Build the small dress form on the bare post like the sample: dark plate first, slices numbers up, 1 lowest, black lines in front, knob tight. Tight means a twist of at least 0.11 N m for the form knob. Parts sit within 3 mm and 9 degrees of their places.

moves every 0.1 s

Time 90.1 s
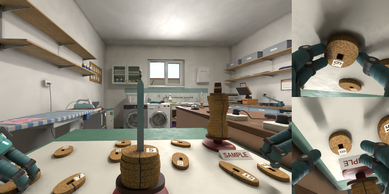C500 R593539317496589546401490512058t500462645i512537646m488537646e635455237 L420549315515589543402509517043t500532645i512471647m488474647e362480236 E499500

hold
hold
hold
L501495499
L502487499499501499500
L509474501500505500500
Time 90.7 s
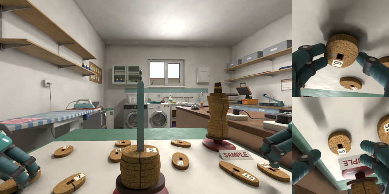C500 R592539317496589546401490512058t500462645i512537646m488537646e635455237 L420547315516589542402510518043t500532645i512471647m488474647e362478236 E499500

L518465501500509500500
L529461501500514500500
L538460501500518500500
L541460502500519500500
L542460502500519500500
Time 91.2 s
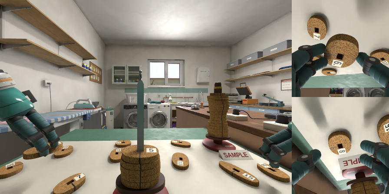C500 R592539317497589546401490512058t500462645i512537646m488537646e635455237 L435528315525589538409509540043t500532645i512471647m488473647e364478245 E499500

L542460502499519500500
L541460502499520500500
L541461502500520499500
L542461503500519499500
L542460503500519500500
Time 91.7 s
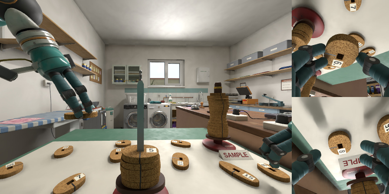C500 R592539317497589546401490512058t500462645i512537646m488537646e635455237 L460504316538589524432509573043t500532645i512471647m488473647e377479268 E499500

L542460502500519500500
L542461502500519499500e538483535
L542460502500520499500
L541460502500519500500
L540462502500518500500
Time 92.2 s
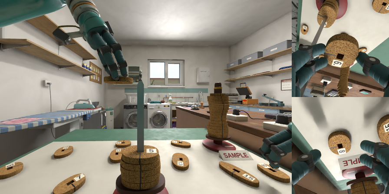C500 R592540317497589546401490512058t500462645i512537646m488537646e635455237 L484482316544589509463510592043t500532645i512471647m488473647e400470287 E499500

L535467502500516500500
L526475501500512499500
L514487500500506499500
hold
hold
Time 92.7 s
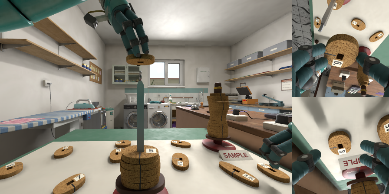C500 R592540317496589546401490512058t500462645i512537646m488537646e635455237 L495471316545589500481510598043t500532645i512471647m488473647e413464293 E499500

hold
L500500501
hold
L500502493
L500505480501499500500
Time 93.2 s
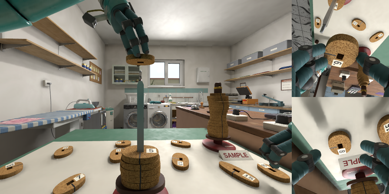C500 R592540317496589546401490512058t500462645i512537646m488537646e635455237 L495471314546589501480510597043t500532645i512471647m488473647e413464293 E499500

L501509474
L501513476500499500500
L501515484
L500514493
L500513498
